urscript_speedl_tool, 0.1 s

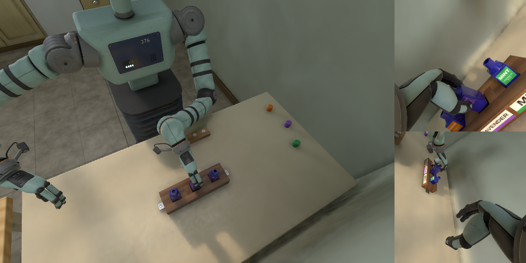R -386 521 117, 15 92 -36, 93 -26 -25, 45, tips 13 10 104, 20 68 105, 5 68 105. L 0 636 215, 29 92 -27, -45 38 81, 28, tips 13 -18 104, 19 -58 105, 5 -59 105. Base. Camera 724, 1 83 55, 100 -1 0

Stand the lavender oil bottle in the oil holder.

speedl(in_tool([0.000, 0.000, 0.000, 0.00, 0.00, 0.00]), a=5) # right
rq_move(110) # right
set_thumb([0.000, 0.000, 0.000]) # right
set_index([0.000, 0.000, 0.000]) # right
set_middle([0.000, 0.000, 0.000]) # right
speedl(in_tool([0.002, 0.006, 0.014, -0.14, -0.15, 0.08]), a=5) # left
rq_move(212) # left
set_thumb([0.000, 0.000, 0.000]) # left
set_index([0.000, 0.000, 0.000]) # left
set_middle([0.000, 0.000, 0.000]) # left
set_base([0.000, 0.000, 0.00])
